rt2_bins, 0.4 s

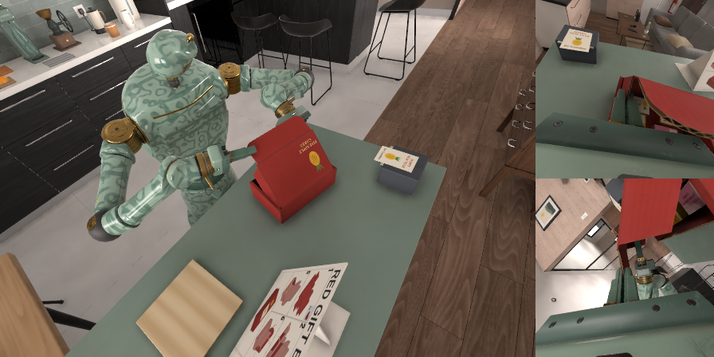R 568 -8 208, 33 93 -12, -47 5 -88, 2. L 626 190 133, 88 -6 -48, -4 -100 5, 2. Base. Camera 1008 -286 674, -53 38 -76, 69 71 -12

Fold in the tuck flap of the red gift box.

0 126 128 125 126 107 127 247 128 128 128 128 128 128 247 128 128 128
